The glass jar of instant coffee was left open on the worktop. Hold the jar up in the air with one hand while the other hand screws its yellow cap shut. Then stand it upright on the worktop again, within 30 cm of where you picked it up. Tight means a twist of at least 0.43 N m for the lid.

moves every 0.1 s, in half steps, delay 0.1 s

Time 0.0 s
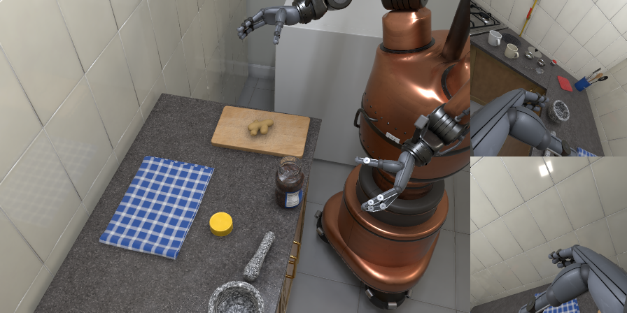C549 R504659483445524420418505558080t513490603i518589604m503590605r489590602e581598552 L556695398402517502494457590081t513510603i518411604m503411605r489410602e633611426

hold
R500504500 L500504500
R500518500e500518500 L500518500e500518500
R500536500e500536500 L500536500e500536500
R500548500e499546497 L500548500e499548497
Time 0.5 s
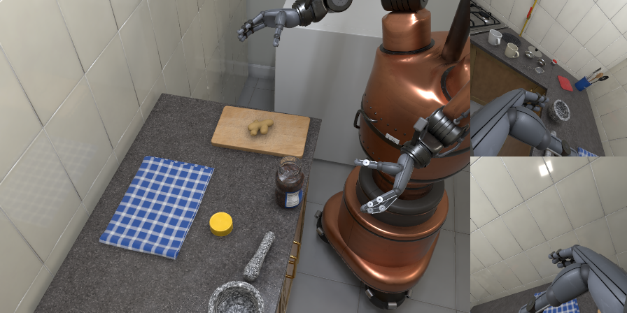C549 R504664483445524420418505558080t513490603i518589604m503590605r489590602e581602552 L556700398402517502494457590081t513510603i518411604m503411605r489410602e632615426

R500548500e497544497 L500548500e495548496
R502546501e497544497 L502548501e497546497
R502542501e500542500 L500540500e500542500
R500534500e503540503 L499534502e505536504
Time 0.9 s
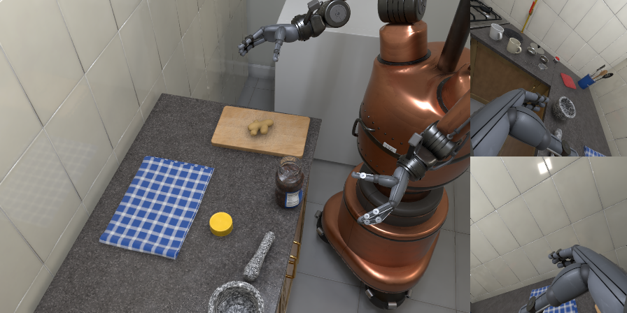C549 R504674483445524420418505558080t513490603i518589604m503590605r489590602e580611551 L556710398402517502494457590081t513510603i518411604m503411605r489410602e632625425

R499522502e506534508 L499522502e508528507
hold
hold
hold
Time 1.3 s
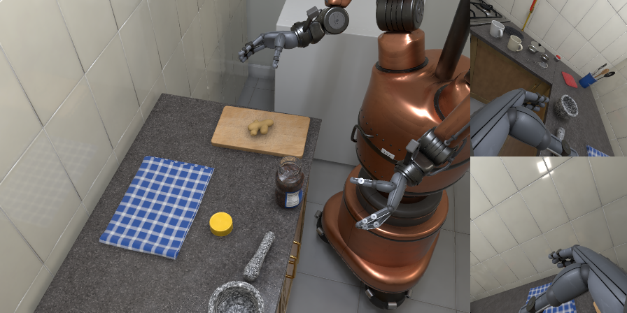C549 R504677483445523420418505558080t513490603i518589604m503590605r489590602e581616553 L556713398402517502495457590081t513510603i518411604m503411605r489410602e633629426

hold
hold
Lt500501500i500499500
Lt500505498i500494497m500497498r500499499
Lt498512494i500490495m500489495r500493497
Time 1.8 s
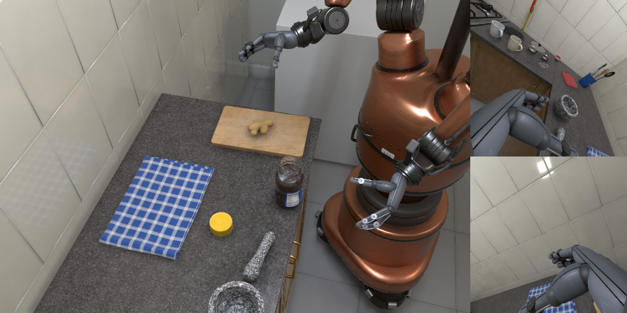C549 R504677483445524420418505558080t513490603i518589604m503590605r489590602e581615552 L556713398402517502494457590081t513510603i518411604m503411605r489410602e633628426

Lt499517489i500483489m500486491r500488493
Lt500516488i500483488m500486490r500486491
Lt500510491r500486489
Lt501505495i500493493m500492494
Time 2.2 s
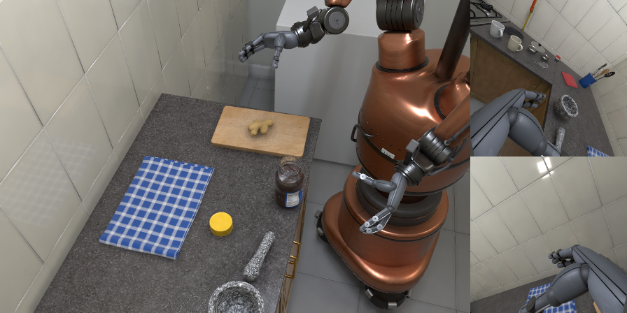C549 R504677483445524420418505558080t513490603i518589604m503590605r489590602e581616552 L556713398402517502494457590081t512526594i518397597m503397597r489399596e633628426

Lt501502498i500496496m500495496r500494495
hold
hold
Rr500495501
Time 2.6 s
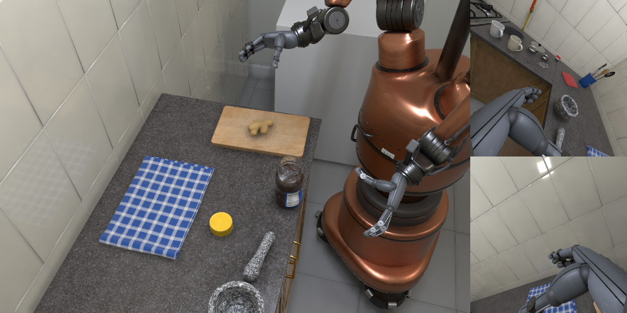C549 R504677483445524420418505558080t513490603i518589604m503590605r489590602e581616552 L556713398402517502494457590081t513531589i518390590m503390591r489389588e633628426

Ri501500500m501500500r500472498
Ri502500500m502500500r501448478
Rr502453460
Rr501473458
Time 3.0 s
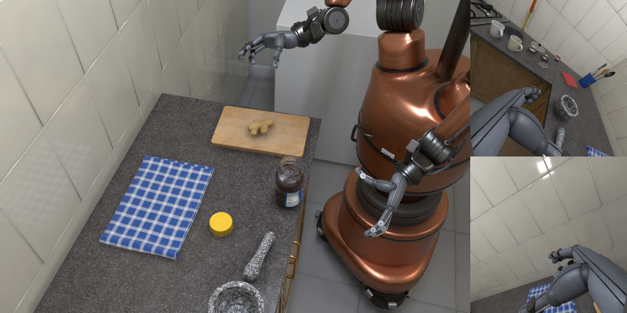C549 R504677483445524420418505558080t513490603i519589604m505590605r491549592e581616552 L556713398402517502494457590081t513531589i518390590m503390591r489389588e633628426

Rr501493476
hold
Rr500500495
L500504506498502499500
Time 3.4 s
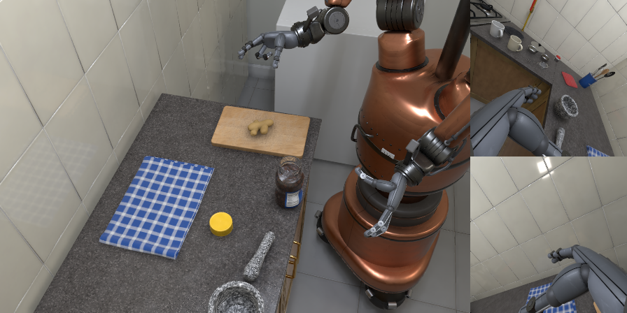C549 R504677483445524420418505558080t513489603i520589604m505590605r492533559e581616552 L556713398402517502494457590081t513531589i518390590m503390591r489389588e633628426

L498512518494508500500
L495524536489514503500
L492536552484522503500
L488544563480526502500
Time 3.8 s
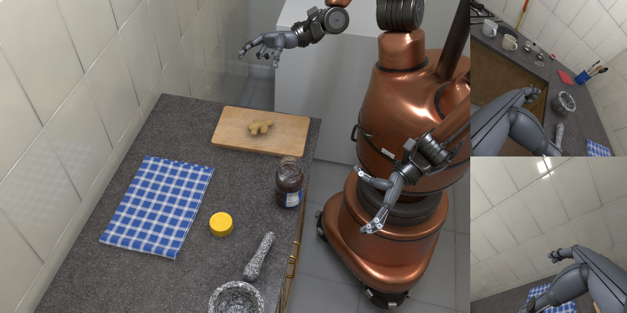C549 R504677483445524420418505558080t513489603i520589604m505590605r491534555e581615552 L556717404402517509502463593081t513531589i518390590m503390591r489389588e630631425

L487544565478526503500
L487544565478528503500
L487544565479528502500
L488544563479526502500
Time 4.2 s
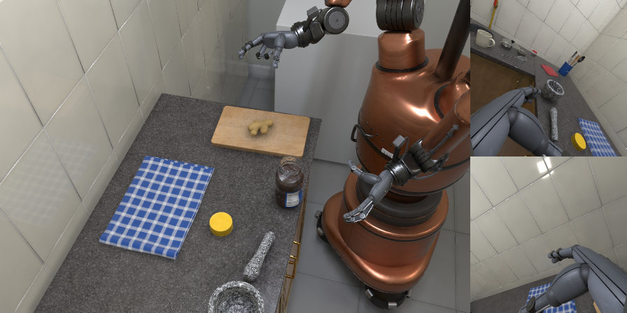C549 R504677483445524420418505558080t513489603i520589604m505590605r491534555e581616552 L552728420406519528524480595081t513531589i518390590m503390591r489389588e616644419

L488542557478526503500
L488540551480526502500e451552501
L485542548483522501500
L482542543487516502500
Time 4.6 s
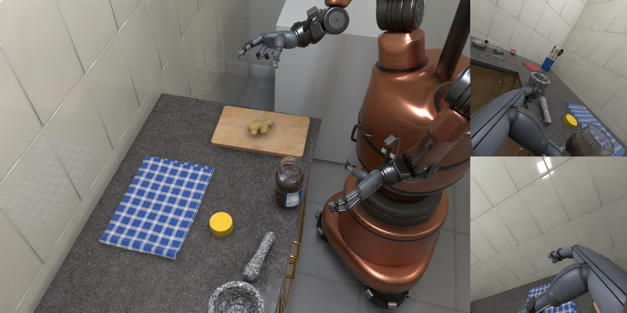C549 R504677483445524420418505558080t513489603i520589604m505590605r491534555e581615552 L550737432412522541541494591081t513531589i518390590m503390591r489389588e605656418

L479544533491512501500
L478542524494508500500
L483532513496506501500
L489520507
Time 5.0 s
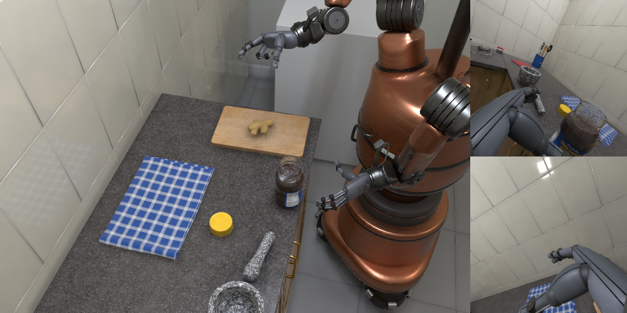C549 R504677483445524420418505558080t513489603i520589604m505590605r491534555e581615552 L545746438415524546548500588081t513531589i518390590m503390591r489389588e598666419

L495510503
hold
hold
L477506507t500498502i500507505m500505504r500505504
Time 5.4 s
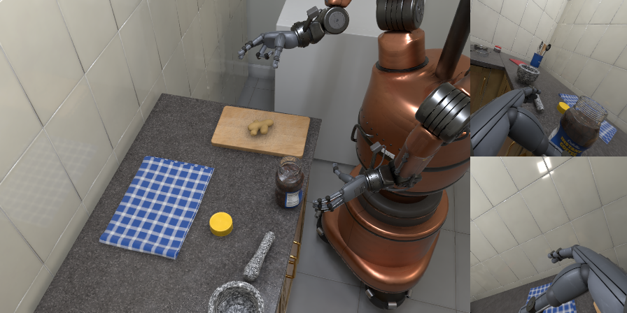C549 R504677483445524420418505558080t513489603i520589604m505590605r491534555e581615552 L545747438415524546548500588081t513531589i518390590m503390591r489389588e598667419

L455514515t500490508i500513509m500512509r500512509
R500500500 L442518523t500488509m500512509
L443518528i500505504m500505504r500505504
L443518532t500496503i500499500m500499500r500503502e467520531
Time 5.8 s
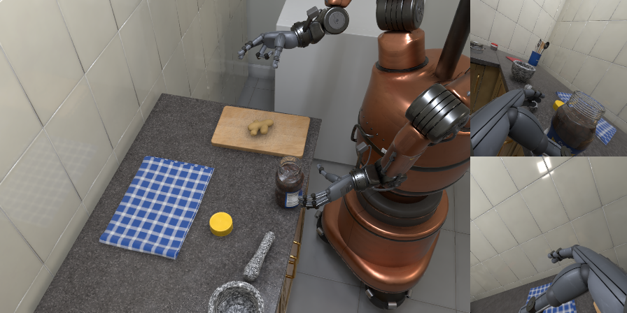C549 R504677483445524420418505558080t513489603i520589604m505590605r491534555e581615552 L535750442415524547548500588081t513522597i518401598m503400599r489400596e594670422

L446516531t500500499i500503502m500501500
L457512524t500505496i500502501m500502501
L472506514t500499500m500503502
L487502508t500494503i500505502m500502501
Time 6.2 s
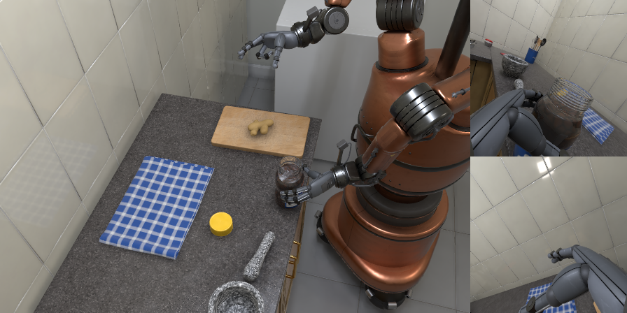C549 R504677483445524420418505558080t513489603i520589604m505590605r491534555e581615552 L524753447415524547548500588081t513522596i518403600m503401600r489401597e588674427

Lt500483507i500510504m500505501
Lt500500501i500499499m500500501
Lt500501499i500499500m500501501r500507504
Lt500494502i500504502m500504502r500508505
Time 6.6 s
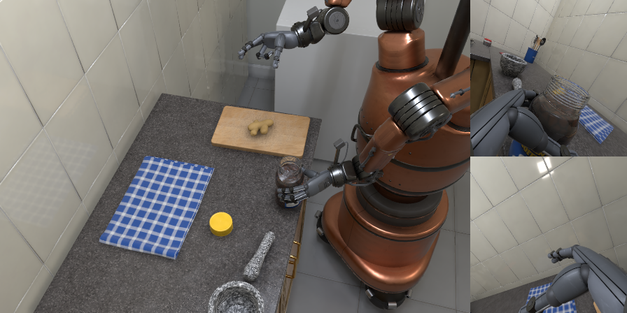C549 R504677483445524420418505558080t513489603i520589604m505590605r491534555e581615552 L523754448415524546548500588081t513515600i518406601m503403601r489403598e587674428

Lt500500501i500502502m500505503r500505503
Lt500499501i500503502r500505502
Lt500499501i500502501m500503502r500506501
Lt500495502i500504502m500505502r500505501
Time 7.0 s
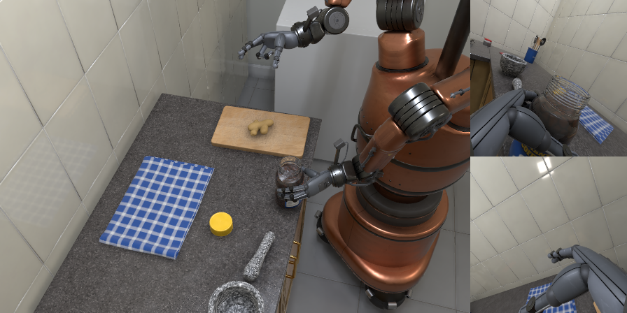C549 R504677483445524420418505558080t513489603i520589604m505590605r491534555e581615552 L523754448415524546548500588081t513513602i517409603m503408604r489411602e587674428

Li500499500m500505501r500506500
Lt500496501r500505500
Lt500501500m500505500r500505500
Lm500505500r500505500
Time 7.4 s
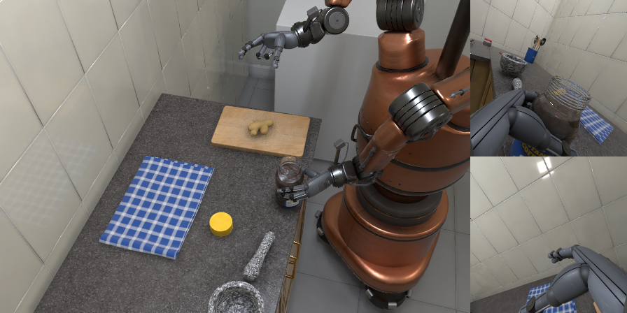C549 R504677483445524420418505558080t513489603i520589604m505590605r491534555e581615552 L524753448415524546548500588081t513509603i518407603m503414605r490417602e587674428

Lm500505500r500505500
Lm500505500r500505500
Lm500505500r500499500
Lt500492502i500506502m500502500r500499500
Lt500479504i500513504m500504500
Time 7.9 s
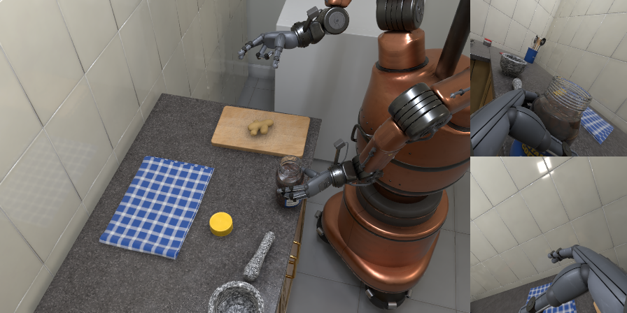C549 R504677483445524420418505558080t513489603i520589604m505590605r491534555e581615552 L523754448415524546548500588081t513512603i518408603m503419605r490420602e587674428

Lt501466503i500519504m500509500r500503500
Lt501465502i499519504m500510500r500504500
Li499519504m500510500r500502500
Lm500510500r500499500
hold
L500500500
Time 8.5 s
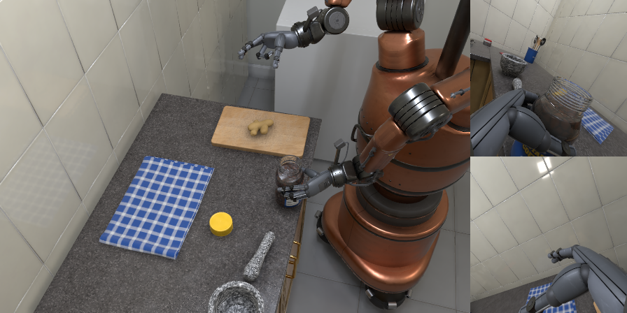C549 R504677483445524420418505558080t513489603i520589604m505590605r491534555e581615552 L524753448415524547548500588077t513506604i517412605m503420605r489420602e587674428

R499502497 L500498500r500501500
R494514487504494499500 L502488501500502500500
R485530474511488497500 L504472499
R473550460518482497500 L513448498500504500500
R467564447522476497500 L523430499500508500500
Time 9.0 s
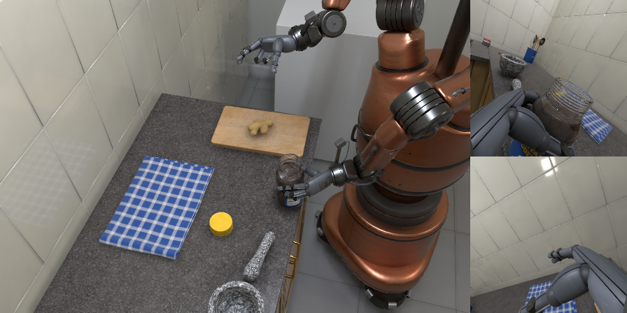C549 R502682479450529418415503553080t513489603i520589604m505590605r491534555e576617547 L524750448415524547549500587077t510505604i517412605m503420606r489420602e590669428

R465570440525472495500 L534442498499518502500
R463570440525472495500 L541464496499526502500t505469502m501511499
R463570440525474495500 L551480493500532500500
R465570440525474493500 L557486493500534500500e534478479
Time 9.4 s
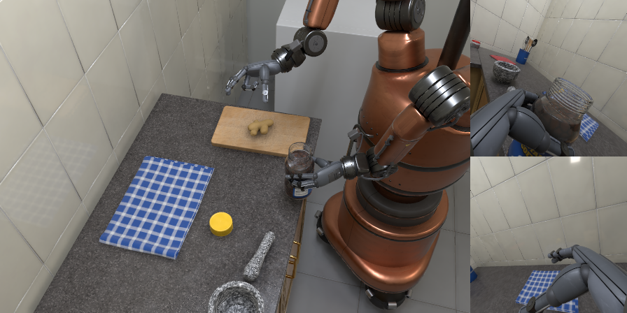C549 R495696468466543417407498537080t513489603i520589604m505590605r491534555e568623538 L531740448421524557559500581077t510505604i517412605m503420606r489420602e596661425

R466572443525472493500 L554490496500532500500e529484482
R467572447523474495500t500504501i500496501m500495500 L547492498500528500500
R468574450520476496500t500508502i500493502m500496500 L536494499500520500500
R472576451518478497500t500504501i500497501m500496500 L526496498500514500500
